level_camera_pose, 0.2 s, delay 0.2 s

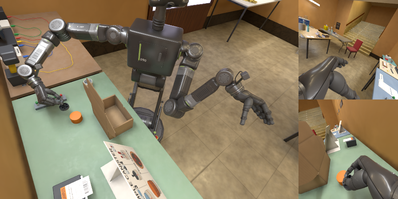R -397 722 543, 76 64 8, 10 0 -99, 1, tips 15 35 124, 16 56 126, 6 45 63, -10 43 56, -22 42 51. L 504 466 331, 10 52 -85, -99 12 -4, 96, tips 15 12 123, 21 -106 124, 4 -106 125, -13 -107 122, -28 -104 102. Base. Camera 1648, 11 76 65, 99 -14 0
R401681386576564508510500401001t500500500i500500500m500500500r500500500l500500500 L626616333510552415401512496096t500500500i500500500m500500500r500500500l500500500 B500500500

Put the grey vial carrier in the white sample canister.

R401680387576564507510500401000t501514496i502487496m500499501l501500500 L626616335510551415401512496096 B423479441
